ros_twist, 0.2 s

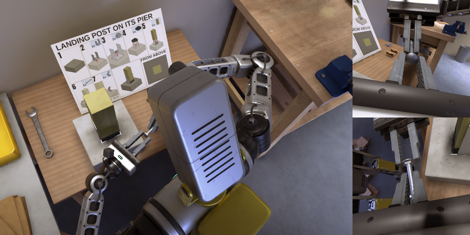R 311 -74 937, -17 70 -69, 98 10 -15, 8. L 306 -28 932, 9 -100 -3, -100 -9 -2, 23. Base. Camera -3 219 1914, 26 -35 -90, -69 -72 7

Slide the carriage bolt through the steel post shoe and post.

right_twist: {linear: {x: 0.000, y: 0.000, z: 0.000}, angular: {x: 0.00, y: 0.00, z: 0.00}}
right_gripper: {position: 0.000}
left_twist: {linear: {x: -0.001, y: 0.001, z: 0.000}, angular: {x: -0.01, y: 0.01, z: 0.00}}
left_gripper: {position: 0.000}
cmd_vel: {linear: {x: 0.000, y: 0.000}, angular: {z: 0.00}}
